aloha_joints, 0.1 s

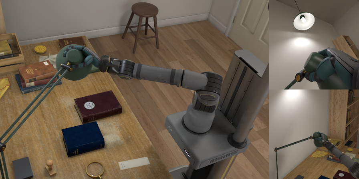R joints -53 36 -88 96 0 -24 102, 637 -135 1358, 99 14 -6, 16 -87 47, 37, tips 12 14 103, 19 64 104, 4 63 104. Torso joints 581. Camera 879 749 2052, -38 -64 -67, -90 42 11
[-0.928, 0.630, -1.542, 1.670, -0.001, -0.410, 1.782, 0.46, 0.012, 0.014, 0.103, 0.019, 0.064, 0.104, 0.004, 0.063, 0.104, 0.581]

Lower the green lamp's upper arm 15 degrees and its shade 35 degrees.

[-0.915, 0.712, -1.521, 1.739, 0.192, -0.524, 1.827, 0.27, 0.018, 0.051, 0.090, 0.017, 0.038, 0.097, 0.004, 0.053, 0.102, 0.580]
